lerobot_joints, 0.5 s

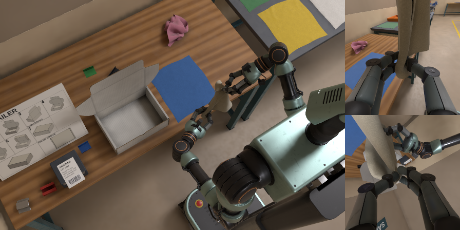R joints -1 -5 126 49 -110 -120, 393 -44 1170, 9 77 -63, -83 41 38, 0, tips 0 -14 143, 12 -2 144, -12 -1 146. L joints -16 -3 90 79 -62 -18, 406 13 990, 42 -87 -25, -91 -40 -12, 0, tips 0 6 146, 12 -5 146, -12 -5 147. Torso joints 931. Base. Camera 18 547 2476, 28 -25 -93, -54 -84 6
{"right_j1.pos": -0.6, "right_j2.pos": -5.0, "right_j3.pos": 126.2, "right_j4.pos": 48.9, "right_j5.pos": -109.5, "right_j6.pos": -120.1, "right_grip.pos": 0, "right_thumb_x.pos": 0.0, "right_thumb_y.pos": -14.4, "right_thumb_z.pos": 143.4, "right_index_x.pos": 11.5, "right_index_y.pos": -2.2, "right_index_z.pos": 144.3, "right_middle_x.pos": -11.5, "right_middle_y.pos": -0.7, "right_middle_z.pos": 146.2, "left_j1.pos": -15.9, "left_j2.pos": -3.3, "left_j3.pos": 89.9, "left_j4.pos": 78.7, "left_j5.pos": -61.8, "left_j6.pos": -17.7, "left_grip.pos": 0, "left_thumb_x.pos": 0.0, "left_thumb_y.pos": 6.4, "left_thumb_z.pos": 145.5, "left_index_x.pos": 11.5, "left_index_y.pos": -5.4, "left_index_z.pos": 146.5, "left_middle_x.pos": -11.5, "left_middle_y.pos": -4.8, "left_middle_z.pos": 147.2, "t1.pos": 931.2, "forward.pos": 0.0, "left.pos": 0.0, "turn_left.pos": 0.0}

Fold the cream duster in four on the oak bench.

{"right_j1.pos": -0.6, "right_j2.pos": -5.0, "right_j3.pos": 126.2, "right_j4.pos": 48.9, "right_j5.pos": -109.5, "right_j6.pos": -120.1, "right_grip.pos": 0, "right_thumb_x.pos": 0.0, "right_thumb_y.pos": 9.8, "right_thumb_z.pos": 130.3, "right_index_x.pos": 11.5, "right_index_y.pos": -19.2, "right_index_z.pos": 133.8, "right_middle_x.pos": -11.5, "right_middle_y.pos": -21.7, "right_middle_z.pos": 133.4, "left_j1.pos": -16.0, "left_j2.pos": -3.3, "left_j3.pos": 89.9, "left_j4.pos": 78.6, "left_j5.pos": -61.8, "left_j6.pos": -17.7, "left_grip.pos": 0, "left_thumb_x.pos": 0.0, "left_thumb_y.pos": -23.1, "left_thumb_z.pos": 126.6, "left_index_x.pos": 11.5, "left_index_y.pos": 17.3, "left_index_z.pos": 133.6, "left_middle_x.pos": -11.5, "left_middle_y.pos": 19.6, "left_middle_z.pos": 132.8, "t1.pos": 931.2, "forward.pos": 0.1, "left.pos": 0.0, "turn_left.pos": 0.0}
